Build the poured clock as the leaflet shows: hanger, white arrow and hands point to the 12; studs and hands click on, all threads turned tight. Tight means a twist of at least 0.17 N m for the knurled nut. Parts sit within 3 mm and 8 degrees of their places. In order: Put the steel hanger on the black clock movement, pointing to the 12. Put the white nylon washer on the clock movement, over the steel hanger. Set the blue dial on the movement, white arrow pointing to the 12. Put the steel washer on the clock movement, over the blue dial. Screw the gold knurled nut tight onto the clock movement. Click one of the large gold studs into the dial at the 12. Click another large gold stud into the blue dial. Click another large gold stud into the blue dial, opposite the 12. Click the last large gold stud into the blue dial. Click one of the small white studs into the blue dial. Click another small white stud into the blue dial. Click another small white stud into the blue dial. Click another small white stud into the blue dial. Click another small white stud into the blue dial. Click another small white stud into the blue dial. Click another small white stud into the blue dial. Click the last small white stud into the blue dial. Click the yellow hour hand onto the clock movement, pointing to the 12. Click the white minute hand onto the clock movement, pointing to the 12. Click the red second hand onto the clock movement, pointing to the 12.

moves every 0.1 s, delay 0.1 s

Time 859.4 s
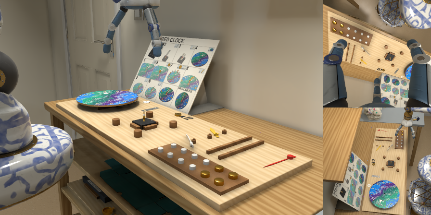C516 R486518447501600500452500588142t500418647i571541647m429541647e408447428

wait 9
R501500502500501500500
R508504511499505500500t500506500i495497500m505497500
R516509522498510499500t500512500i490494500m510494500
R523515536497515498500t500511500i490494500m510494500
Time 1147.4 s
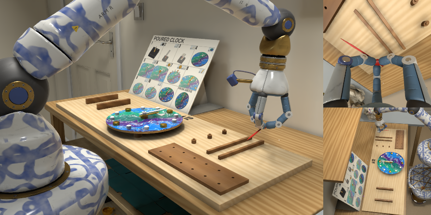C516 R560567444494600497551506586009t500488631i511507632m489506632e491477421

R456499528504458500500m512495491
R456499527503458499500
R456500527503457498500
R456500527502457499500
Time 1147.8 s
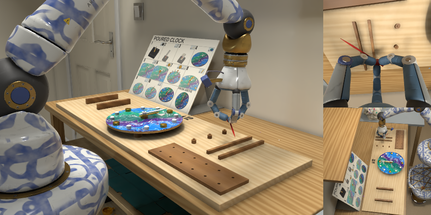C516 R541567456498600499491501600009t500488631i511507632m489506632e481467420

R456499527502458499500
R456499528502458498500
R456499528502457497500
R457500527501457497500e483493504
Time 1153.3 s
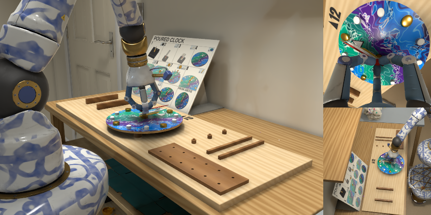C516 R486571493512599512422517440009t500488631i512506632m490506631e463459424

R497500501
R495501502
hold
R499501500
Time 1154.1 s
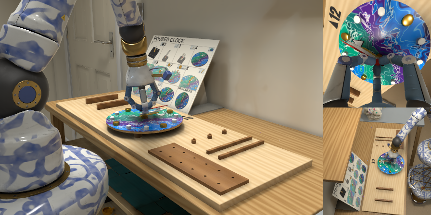C516 R486571493512599512422517440009t500488631i512506632m490506631e463459424

R501500501
R500501502
hold
R500502501
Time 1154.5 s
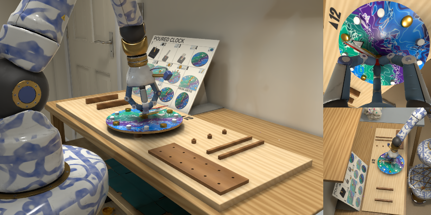C516 R486571493512599512422517440009t500488631i512506632m490506631e463459424

hold
hold
R501501501
R501500502
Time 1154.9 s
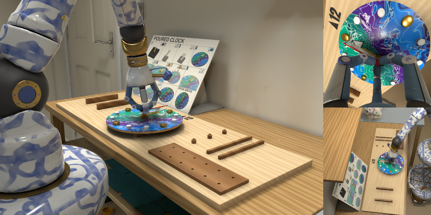C516 R486571493512599512422517440009t500488631i512506632m490506631e463459424

R500500502
R499500501
R498500500
R497501499i486494489m512495491
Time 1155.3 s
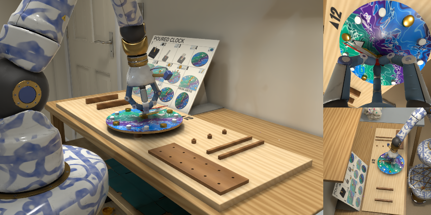C516 R486571494512599512422517440009t500488631i512506632m490506631e463459425

R498501498
R499501497
R501501498
R502501498
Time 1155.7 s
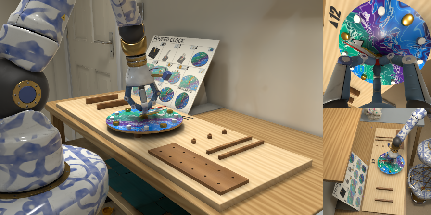C516 R485571494513598512422517440009t500488631i512506631m490506631e463459424

R503501499
R503500500
R503500502
R501501503
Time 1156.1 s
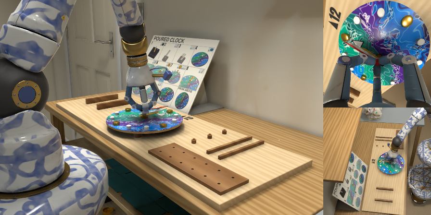C516 R486571493512599512422517440009t500488631i512506631m490506631e463459424

R499501502
R498500502
R497500501
R496501499
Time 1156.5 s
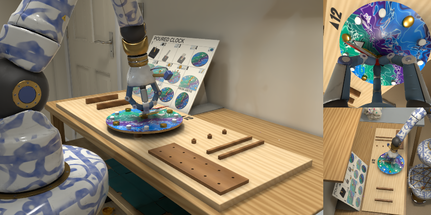C516 R486571494512599512422517440009t500488631i512506631m490506631e463459425

hold
R499502499
R499503500
hold
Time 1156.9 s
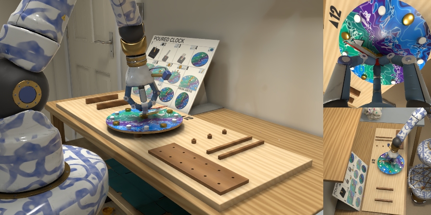C516 R485571494513598512422517440009t500488631i512506631m490506631e463459425

hold
R502501500
R504501500
R503501501
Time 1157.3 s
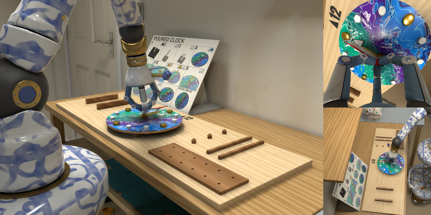C516 R486571494512599512422517440009t500488631i512506631m489506631e463459425

R500501501
R498501500
R497501499
R498501497
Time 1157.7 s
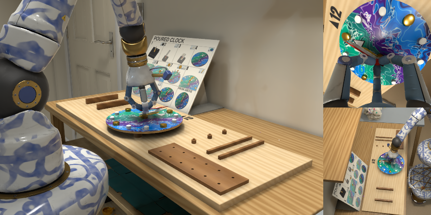C516 R486571494513599512422517440009t500488631i512506631m490506631e463459425

R499501496
R501501496
R503501497
R504501499
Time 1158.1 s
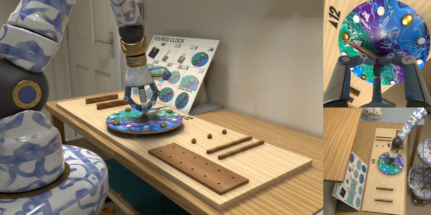C516 R485571493512598512422517440009t500488631i512506631m489506631e463459424

R504501501
R503501503
R501500504
R499500503
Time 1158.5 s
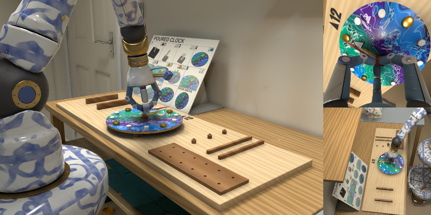C516 R487571494512599512422517440009t500488631i512506631m490506631e464459424

R497501502
R496500500
R496501499
hold
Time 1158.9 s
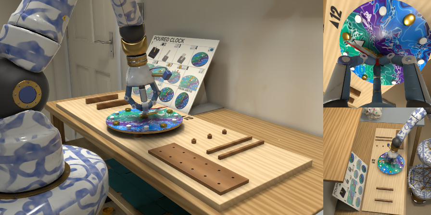C516 R486571494512599512422517440009t500488631i512506631m490506631e463459425

R499502499
R499503499
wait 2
R499500500
R500498500
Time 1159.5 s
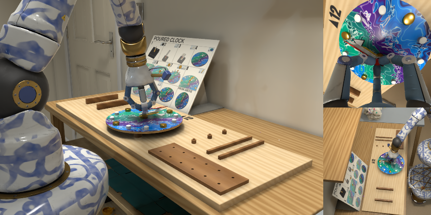C516 R485571494513598512422517440009t500488631i512506631m490506631e463459425

R501494500
R501490499
hold
R500497500
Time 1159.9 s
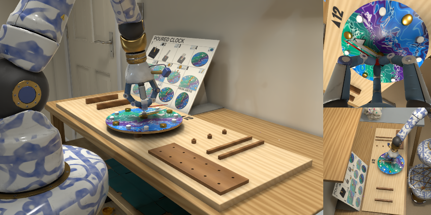C516 R485568494513599512422517440009t500488631i512506631m490506631e462458423

hold
hold
R497498501
R492497504
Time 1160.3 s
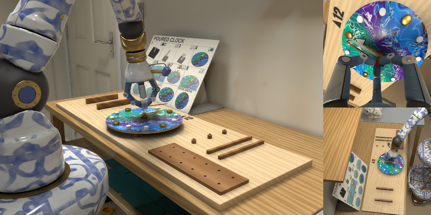C516 R485568494512599512422517440009t500488631i512506631m490506631e462458423

R481497508t501507497m511495492
R472498513
R464499516
R460500518
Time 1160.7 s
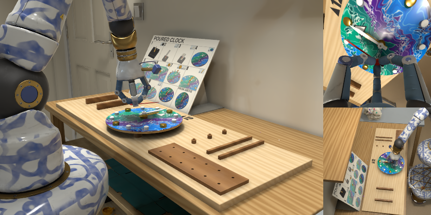C516 R476567498513599512422517440009t500488632i511506631m489506631e460458425

R457500519
R457500519
R457500518
R458501518
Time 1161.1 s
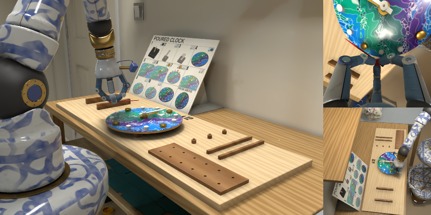C516 R458567507513599512422517440009t500488632i511506631m489506631e454460431

R462507517
R468514514
R481518508
R493517502
